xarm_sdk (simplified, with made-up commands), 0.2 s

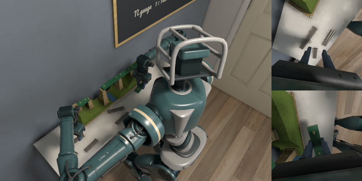R 332 -120 97, 0 0 -100, -99 -17 0, 27. L 330 386 113, 0 0 -100, -95 -32 0, 37. Base. Camera -199 566 1034, 42 -51 -75, -74 -67 3
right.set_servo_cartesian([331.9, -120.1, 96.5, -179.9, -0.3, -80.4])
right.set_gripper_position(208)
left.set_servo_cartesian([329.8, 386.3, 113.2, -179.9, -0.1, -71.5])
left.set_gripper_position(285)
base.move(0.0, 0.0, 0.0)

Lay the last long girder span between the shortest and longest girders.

right.set_servo_cartesian([346.1, -73.4, 114.7, -179.9, 0.0, -81.9])
right.set_gripper_position(0)
left.set_servo_cartesian([312.4, 426.4, 87.1, -179.9, -0.1, -67.5])
base.move(-0.2, 0.1, 0.0)
